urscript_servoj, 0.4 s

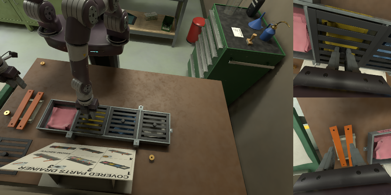R joints 17 10 43 102 0 25 -16, 368 -282 145, 0 0 -100, 1 100 0, 42. L joints -13 32 38 90 -17 9 30, 468 103 73, 21 0 -98, 0 100 0, 19. Torso joints 813. Base. Camera 776 365 812, -53 3 -85, -8 99 8
servoj([0.2921, 0.1748, 0.7494, 1.7854, -0.0067, 0.4301, -0.2808]) # right
rq_move(140) # right
servoj([-0.2308, 0.5543, 0.6590, 1.5794, -0.3011, 0.1496, 0.5216]) # left
rq_move(204) # left
set_torso([0.813])
set_base([0.000, 0.000, 0.0000])

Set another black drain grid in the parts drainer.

servoj([-0.2354, 0.5594, 0.6723, 1.5624, -0.3180, 0.1510, 0.5515]) # left
rq_move(225) # left
